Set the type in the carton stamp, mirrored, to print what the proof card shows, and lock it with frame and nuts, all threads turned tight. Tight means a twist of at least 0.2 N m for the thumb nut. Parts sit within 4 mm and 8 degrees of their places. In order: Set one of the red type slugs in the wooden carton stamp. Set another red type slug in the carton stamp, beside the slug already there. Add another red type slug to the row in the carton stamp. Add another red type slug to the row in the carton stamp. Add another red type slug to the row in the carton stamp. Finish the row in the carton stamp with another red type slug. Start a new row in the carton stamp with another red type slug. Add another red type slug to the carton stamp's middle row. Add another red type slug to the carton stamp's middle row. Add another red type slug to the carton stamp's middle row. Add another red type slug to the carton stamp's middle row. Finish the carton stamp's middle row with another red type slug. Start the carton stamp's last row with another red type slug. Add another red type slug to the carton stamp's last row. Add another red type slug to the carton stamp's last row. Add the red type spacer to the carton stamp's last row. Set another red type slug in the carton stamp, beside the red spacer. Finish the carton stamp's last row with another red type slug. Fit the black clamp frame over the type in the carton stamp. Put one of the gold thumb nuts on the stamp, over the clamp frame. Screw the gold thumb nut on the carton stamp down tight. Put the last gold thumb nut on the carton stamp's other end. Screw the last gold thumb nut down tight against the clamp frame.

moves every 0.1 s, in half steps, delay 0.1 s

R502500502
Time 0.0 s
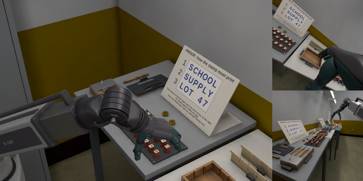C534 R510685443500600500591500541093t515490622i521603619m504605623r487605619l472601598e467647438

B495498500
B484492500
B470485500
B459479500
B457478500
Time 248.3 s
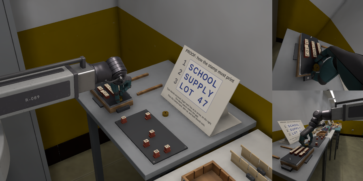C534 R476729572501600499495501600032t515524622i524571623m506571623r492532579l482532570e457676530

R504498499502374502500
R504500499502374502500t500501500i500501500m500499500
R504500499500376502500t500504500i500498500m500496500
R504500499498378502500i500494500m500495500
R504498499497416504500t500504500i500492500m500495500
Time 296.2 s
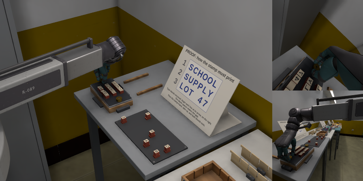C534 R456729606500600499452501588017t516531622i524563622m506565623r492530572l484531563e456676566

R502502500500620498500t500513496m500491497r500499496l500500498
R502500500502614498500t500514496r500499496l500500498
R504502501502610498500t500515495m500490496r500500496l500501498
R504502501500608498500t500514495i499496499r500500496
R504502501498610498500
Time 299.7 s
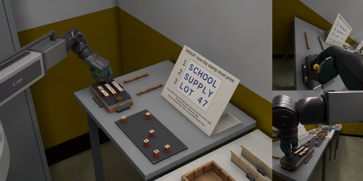C534 R456729608499600499600501494032t515524622i524571623m507571623r491531578l481532570e419676586

R498500498504378499500
R501498496504384499500
R503498496504388501500
R505498497504390503500
R505498497504392503500
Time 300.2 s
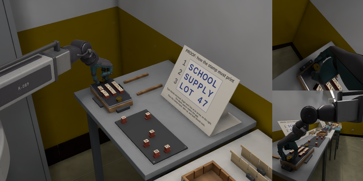C534 R456729607500600498554502584032t515524622i524571623m507571623r491531578l481532571e428676563

R505498497504388503500
R502498498504382503500
R504498499504376503500
R505498497502374502500
R505498497502374502500
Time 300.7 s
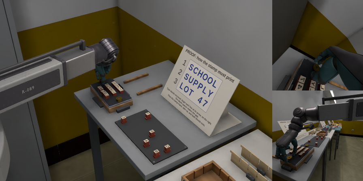C534 R456729607502600499454501589032t515524622i524571623m507571623r491531578l481532571e451676564

R505498497499376504500t500501500i500498500m499499500
R506498499497376504500t500504500i500492500m499495500
R506498499498376502500t500505500m500494500
R504498499498406502500t500505500m500494500
R502500500498454502500t500505500m500499500
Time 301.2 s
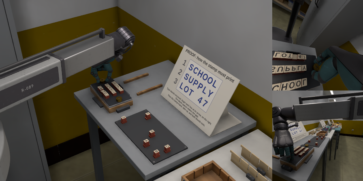C534 R456729606501600501400501500022t515528622i524564623m506566623r491531578l481532571e467676588

R502500498t500504498i499497499m500497498l501500500
Rt501510496i499493498m500493497r500499496l501500497
R500500498500530502500t501512496i499492498m500492497l502499496
R500500498500578500500r500499496
R500500498500612500500t502516494i498492498m500491496r500499496l502500496
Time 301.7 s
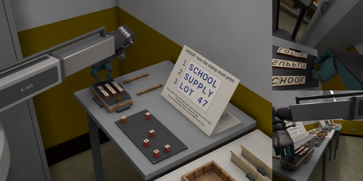C534 R456730606500600500400500504018t515530621i524562622m506565623r492530575l482531567e468677592

R500500500500624502500t503518493i498491498m499490496r500499496l502500496
R500500500502626502500r500499496l501500496
R500500500502626500500t503517494r500499496l501499496
R500500500500626498500r500499496l500499496
R502500502500626498500t502515495m500491497r500499496
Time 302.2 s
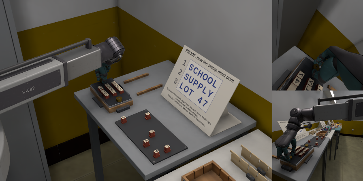C534 R456730606499600499458501591017t515531621i524562623m505564622r492529570l483530561e457676567

R502502500502622498500t501514495i498492498m501492497r500499496l500500498
R502502500502614498500t501513496i498493498m501493498r500500496l501501498
R502502500500610498500t501511497i499494499m500494498
R504502501500610498500
R504502501500610498500r500501498
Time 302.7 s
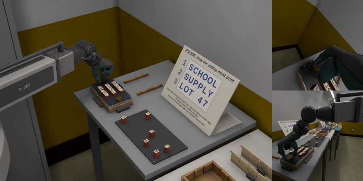C534 R456729607499600499558501582018t515530621i524562623m506565623r492528565l483531557e432676561

R504502501498614498500r500501498
R504502501498622498500t502509497i498495499m500494498r500501498
R506502501498626498500t502508497m500495498
R506502499496626497500i499496499
R504502499496626499500m500496499
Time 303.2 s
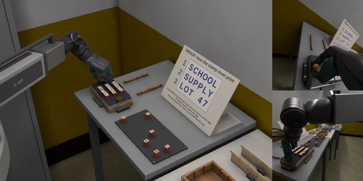C534 R456729607499600501599501489018t515529621i523561623m506564622r492529565l483531557e419676580

R504502499498626502500t501512497i499495499m500495499
R504502499498624502500t501514496i499494499m500494498
R502500498496616501500t501510497i499496499m500495498
R502500500496576501500t501503499i500499500m500499499r500500499
R502500500t501499500i500501500m500501500r500499500
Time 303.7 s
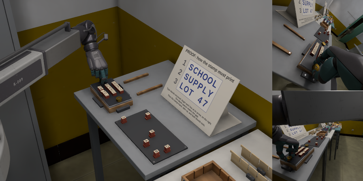C534 R457730607501600501539501408018t514530621i524561623m506565623r492529564l483531557e430676607

Rr499500500
Rt501499500i500501500m500501500r500500499
Rt501499500i500501500r500501500
Rt500496500i500503500m500503500
Rt500495500i500508500m500504500r500500503l500499503
Ri499509500r499500503l499500505
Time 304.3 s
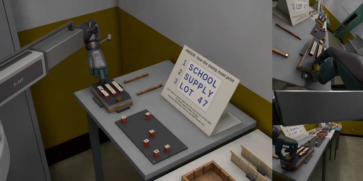C534 R457730607500600500534500406025t515526621i524565623m506568623r493529565l484531557e433677609

Rt500499501i499505500r499499506l499501510
Rr499500506
Rr500500505l500501504
Rr500501503l500501502
Rr500501502l500501502
Rr499502503l500501505
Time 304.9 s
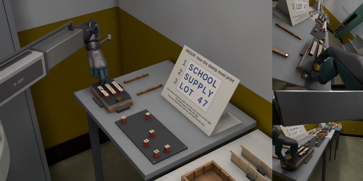C534 R457730607500600500534500406032t515524622i523571623m506571623r492529575l482532566e433677609

R502500498500492500500l500501502
R502500498500452500500l500500502
R502498500502406500500l500500501
R500498500502382500500
R498498498500376498500l500500501
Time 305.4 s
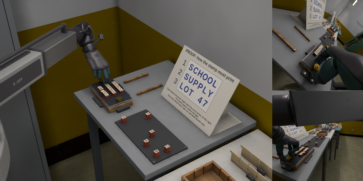C534 R457730608499600500571501430032t515524622i523571623m506571623r491531578l482532570e427677604

R498500498502374498500
R498500498502374498500
R500500498502374498500
R501500496502376500500l501500501
R501498496504382501500
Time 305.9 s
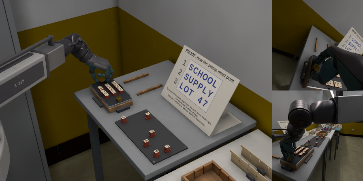C534 R456730607499600498590502544032t515524622i523571623m506571623r491531578l482532570e421676571

R503498496504388501500
R503498496504392501500
R503498496504392501500
R505496497504388501500
R504498499504382503500
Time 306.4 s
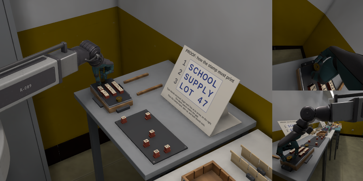C534 R456730607501600498513502599032t515524622i523571623m506571623r491531578l482532570e440676560

R504498499503376505500
R505498497502374502500
R505498497502374502500
R504498499499376504500
R506498499499376504500t500504500i500496500m500497500
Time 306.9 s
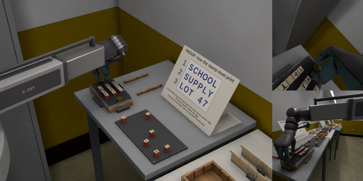C534 R456729606502600500423501564032t515524622i523571623m506571623r491531578l482532570e460676571

R506500499498374502500t500506500i500494500m500495500
R506500499498398502500t500506500i500494500m500495500
R502498500498444502500t500505500i500495500m500495500
R502498498t501507498i500496499m500496499l501500500
Rt502515494i499493498m500493497r501499496l501500497
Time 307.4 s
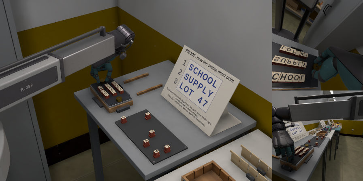C534 R456730606501600500401501489021t515530623i523565623m506566623r491531578l482532570e468677593

R502500498500524502500t502518493i499492498m500491496l502499496
R500500498500570500500t501512496i499495499m500493497r500499496
R498500498500606500500t500509497i499496499m499494498r500499496l502499496
R498500500500622500500t500511496i499495499m499493497r500499496l501499496
R500500502500626500500t501513495r500499496l501499496
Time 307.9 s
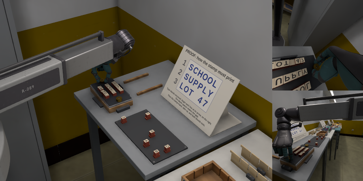C534 R456730606500600499409501541019t515531622i523563623m506566623r492530574l483531565e467677583

R500500502502626500500t501515494i499494498m500492497r500499496l501499496
R502500500502624500500t501516494i499493498r500499496l501500497
R502500500502624498500t501517494m500492497r500499496
R502500500500622498500t502519493i499492498m500490496r500499496l500501499
R502500500500616498500t502520492r500500496l500501499
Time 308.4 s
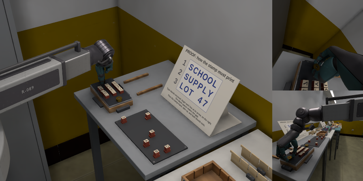C534 R456730607499600499498501600018t515531621i524563622m506566622r492528569l484530559e447676562

R504502501500610498500i499491498m499489496l500501499
R504502501501608496500t501519493r500500497l500501499
R504502501501610496500t501518493r500500497
R506502501498614498500
R506502501498620498500t500517494i498492498m500490497
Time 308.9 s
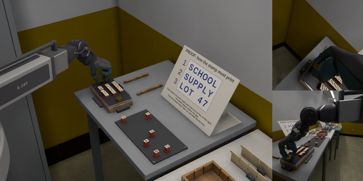C534 R456730607498600500588501547017t516532621i524563623m506565622r492528565l483531557e422676569

R506502501496624497500t500516494i498493498m500491497r500501498
R506500499496626497500
R506502499496626499500t500515495i498494499
R507502497498626500500m500492497
R505500497498624502500
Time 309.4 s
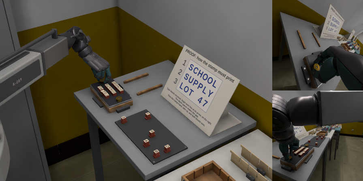C534 R457730608500600501587501451018t515531622i523563623m506565622r492529564l483531557e420677591

R505500497496620501500t500513496i499495499m500494498
R504500499496584501500t500506498i500498499m500497499
R502500498496538501500t501500500i500501500m499500500r500499500l501500500
Rt501499500m499500500r500499500l501500500
Ri500501500m500501500r500500499l499500500
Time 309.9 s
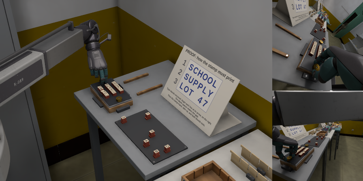C534 R457730607501600500533500406020t515529622i523563623m506566623r493528564l483531556e433677609

Rt500499500i500501500r500501500l499500500
Rt500498500i500502500m500503500
Rt500495500i500506500m500505500r500500503l500500502
Rr499501507l500500505
Rm501502500r499501509l500500508
Ri500502500r499502509l500501507
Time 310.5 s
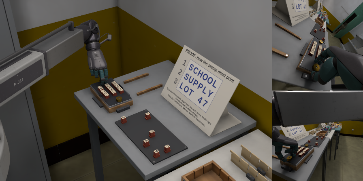C534 R457730607500600500533500406031t515524622i523570623m506571623r492529569l482531560e433677610

Rr500501506l500501509
Rr500501504l500501506
Rl500501505
hold
R502498498502498500500
R502498498502480500500
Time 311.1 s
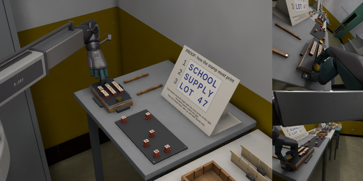C534 R457730607500600500533500406032t515524622i523571623m507571623r492531578l482532570e433677610

R502500500500456502500
R500500500500442500500
R500498500500436500500
R500498498502418500500
R500500498502394500500
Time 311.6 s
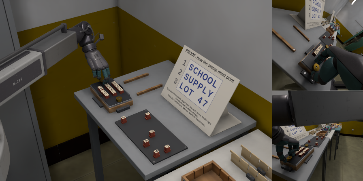C534 R457730608499600500571500430032t515524622i523571623m507571623r492531578l482532570e424676599

R500500498502380498500
R500500498502376498500
R498500498502376498500
R498500498502376500500
R501500496504380501500
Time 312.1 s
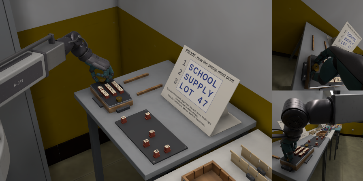C534 R456730608499600499598501518032t515524622i523571623m507571623r492531578l482532570e419676577

R503498496504386501500
R503498496504390501500
R503498496504392501500
R505498497504390503500
R504496499504384503500
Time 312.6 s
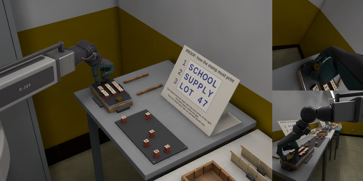C534 R456730607501600498535502594032t515524622i523571623m507571623r492531578l482532570e434676560

R504498499504378503500
R505498497502376502500
R505498497501374504500
R505498497499374504500
R504500499499376504500t500502500i500498500m500498500
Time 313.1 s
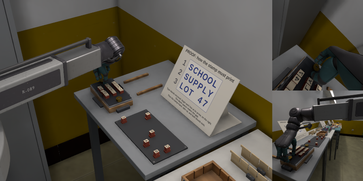C534 R456730606502600500434501575032t515524622i523571623m507571623r492531578l482532570e459676570

R506500499498376502500t500505500i500496500m500495500
R506498499498390502500i500496500
R504498501498434502500t500504500i500496500m500495500
Rt500504500i500496500m500496500
Rt500502500i500499500m500499500
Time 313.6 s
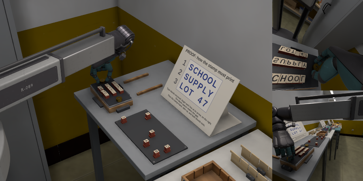C534 R457730606501600501401501490023t515528622i523567623m507567623r492531578l482532570e467677593

R500500498498516502500t501511497i500496499m499494498r500499497l501499498
R500500498500560502500t502515494i499494498m499492496r500499496l501499496
R500500498500600500500t501511496i499497499m499494498r500499496l502499496
R498500498500620500500t501512496i499497499m500494498r500499496l502499496
R498500500500626500500t501513495i499495499m500492497r500499496l502500496
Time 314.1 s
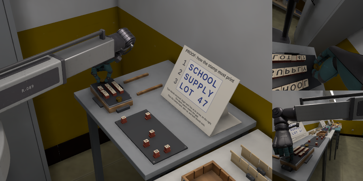C534 R456730606501600499407501537019t515531621i523564622m506566623r492530575l483531566e465677579

R500500502502626500500t502517493i499493498m500490496r500499496l501499496
R500500502502626500500t502520492i499492498m500489495r500499496l501499496
R502500502502626500500t502522491i499491498m499488496r500499496l500499496
R502500500502624498500t502524490i499490497m499488495r500499496
R502500500500618498500t502525489i499490497m499487495r500499496
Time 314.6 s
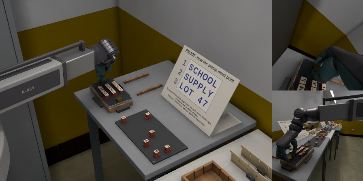C534 R456730607499600498482502598018t516531621i523562622m506565622r492529570l484530560e448677562

R504500501500612498500t502523490r500500496l500501499
R504500501500608498500t502522492i498491498m500487495
R504502501500608498500
R506502501498612498500t501520492m500488495r500500497l500501499
R506502501498620498500t501518493i499492498m499489496
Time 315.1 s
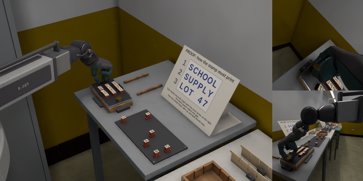C534 R456730607498600500574502567017t516532621i523563622m506565622r492528566l483531557e426676565

R506502501498624498500t500516494i499493498m499491497
R506502499496626497500t500515495i499494499r500501498
R506502499496626499500t500514495i499495499m500492497l501500501
R507502497496624499500
R505502497496624501500t501514495
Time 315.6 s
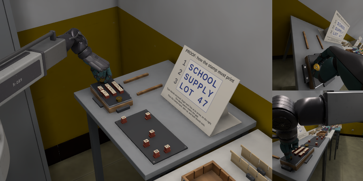C534 R456730608499600501594501465018t515531622i523562623m506565622r492529564l483531556e419677590

R505500497498624502500t501513496i499497499m500493498
R502500498498594502500t500506498i500498499m500497499
R502500498498546502500t500499500i500499500m499500500r500500499l500500499
Ri500501500m500500499r500500499l500500499
Rm500500499r499500500l500500501
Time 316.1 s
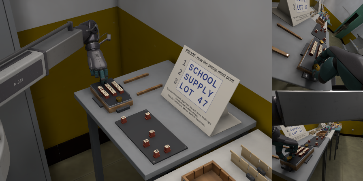C534 R457730607501600501534501406020t514530621i524563622m506566623r493529564l483531556e433677609

Rt501500500i500501500m500501500r500500501l500500501
Rt500499500i500502500m500502500
Rt500495500i500506500m500505500r500500501l500500502
Ri500507500m500504500r499501505l501499505
Rt501497500r499501506l500499508
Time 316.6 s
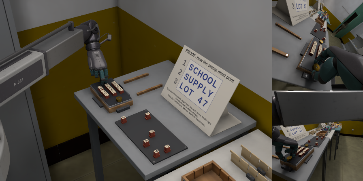C534 R457730607500600501534500406028t514526622i524567623m506570622r492529565l483531557e433677609

Rl500500506
Rr500500506l500501504
Rr500500505
Rl500501502
Rr499502504l500501506
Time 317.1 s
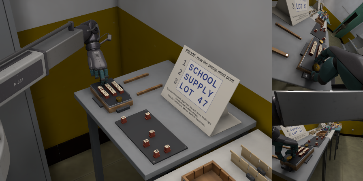C534 R457730607500600501534500406032t515524622i524571623m506571622r492530575l483531565e433677609

hold
R502498498500470502500
R502498500500422500500
R500498500500388500500
R498498498500376498500
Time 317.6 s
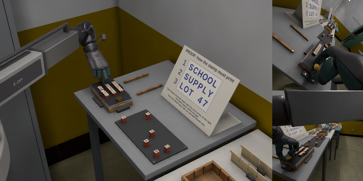C534 R457730608499600500564501423032t515524622i524571623m506571622r491532579l482532570e428677605

R500500498502374498500
R498500498502374498500
R498500498502374498500
R498500498502374500500
R501498496504380501500
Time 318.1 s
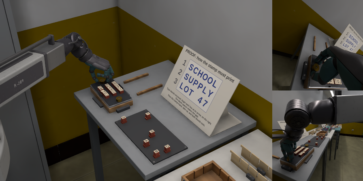C534 R456730607499600498597501525032t515524622i524571623m506571622r491532579l482532570e419676578

R501498496504386499500
R503498496504390499500
R505498497504392501500
R505498497504390503500
R502498498504384503500
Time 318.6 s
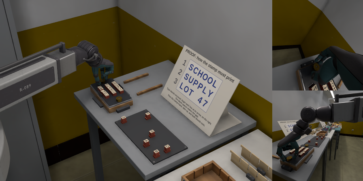C534 R456730607501600498530501595032t515524622i524571623m506571622r491532579l482532570e433676561

R502498498504378503500
R504496499502376502500
R505498497502374502500
R507498497502374502500
R507500497499374504500t500501500i500501500m500499500
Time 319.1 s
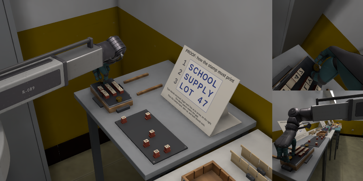C534 R456730606502600501422501562032t515524622i524571623m506571622r491532579l482532570e462677573

R504500499498376502500t500504500i500497500m500496500
R504498501498384502500i500494500
R504498501498424502500t500504500i500492500m500496500
Rt500504500i500497500m500496500
Ri500497500m500496500
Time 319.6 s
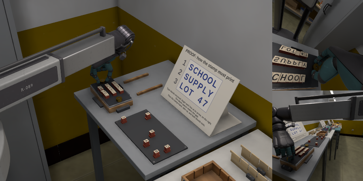C534 R457730606501600501401501489022t515529622i524565623m506567623r491532579l482532570e468677593

R502500498500508502500t500499500i500501500m501500500
R500500498500550500500t501510497i499496499m500495498r500499497l500500499
R500502498500594500500t502520492i499491498m499490496r501499496l501499497
R500500498500618500500t503526489i498488496m499487494l501499496
R498500500500624502500t504525489i498488497m499486495r500499496l502499496
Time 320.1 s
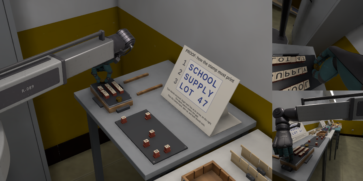C534 R456730606501600500405501532018t515531621i524563622m506566622r491531576l483531567e467677585

R498500500502626500500i498487496r500499496l501499496
R500500502502626500500i498488497m500487495r500499496l501499496
R500500502502626500500t502523490m500488495r500499496l501499496
R502500502500624498500t502521491i498490497m500489495r500499496l501500497
R502500500500620498500t501520492i499491497m500491496r500499496
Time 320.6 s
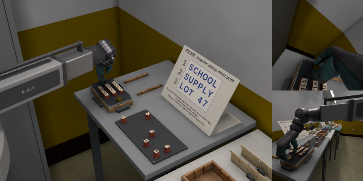C534 R456730607499600499489501599017t516531621i523563622m506564622r492529571l484530561e449677563

R502502500502614498500t501517494i499492498m500492497r500499496l500501498
R502502500500610498500r500499496
R504500503500608498500r500500496l500501499
R506502503498610498500r500500496l500500499
R506502501498618498500i499492498l500500499
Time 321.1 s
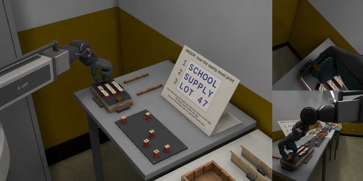C534 R456730607498600500578501563018t515531621i523563622m506565622r492528567l484531558e426676564

R506502501498624498500
R506502501498626498500
R506500499496626497500
R506500499496626499500
R506500499496624499500
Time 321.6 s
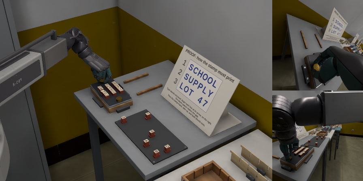C534 R456730607500600501591501459018t515530621i524562622m506565622r492528565l483531556e419677589

R505500497496624501500
R503500496498602502500t501510497i499497499m500496498
R502498498498556502500t501501500i499500500m500499500r500500499
R502498498498518502500t502499500i500501500m500499500r500500501
Ri500502500m499500500r499500500
